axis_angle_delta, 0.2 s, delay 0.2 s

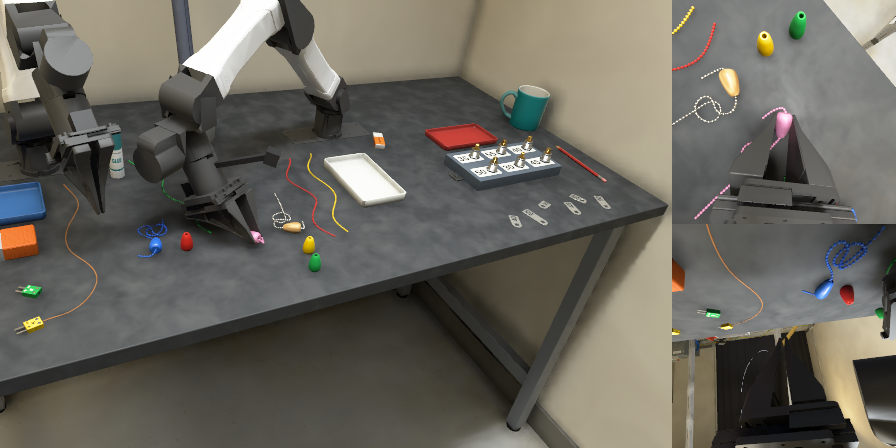R 350 -236 88, 69 16 -70, -21 98 1, 4. L 402 -13 22, 42 29 -86, 58 -82 0, 19. Camera 1101 -306 582, -69 44 -57, 46 88 12

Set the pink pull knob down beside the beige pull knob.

right position: 0.0 0.0 0.0
left position: 0.4 -0.1 -0.3; rotation: 0.73 0.58 0.36 0.1; gripper: 1.8
